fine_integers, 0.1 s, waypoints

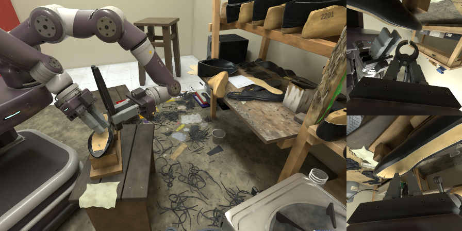R 340 212 414, 55 15 -82, -29 96 -2, 21. L 390 229 463, -32 -95 -6, 95 -32 -1, 29. Camera 791 -96 785, -42 71 -56, 87 50 -3
34040,21241,41364,-3825,25108,974,2100,39018,22856,46348,14921,10869,-14153,2893

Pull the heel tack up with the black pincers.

34140,21232,39962,-3520,25162,749,2100,39125,21013,45987,14980,10768,-14267,90
